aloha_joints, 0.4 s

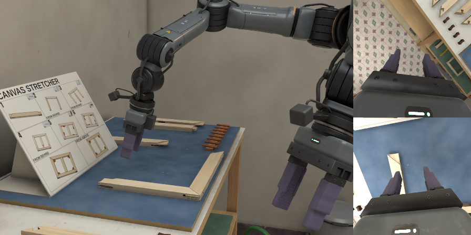R joints 102 41 -123 77 -64 0 -12, 610 -386 100, 19 -16 -97, -65 -76 -1, 58. L joints 93 44 -92 103 -73 -18 -39, 579 210 179, 42 -4 -91, -10 -100 0, 60. Torso joints 454. Base. Camera 1006 610 460, -46 -85 -24, -88 48 1
[1.614, 0.774, -1.609, 1.795, -1.283, -0.314, -0.687, 0.64, 1.783, 0.716, -2.154, 1.348, -1.109, 0.006, -0.213, 0.62, 0.454, 0.000, 0.000, 0.000]

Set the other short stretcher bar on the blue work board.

[1.616, 0.774, -1.609, 1.794, -1.284, -0.313, -0.686, 0.64, 1.770, 0.877, -2.145, 1.304, -1.006, -0.131, -0.470, 0.65, 0.453, 0.000, 0.000, 0.000]
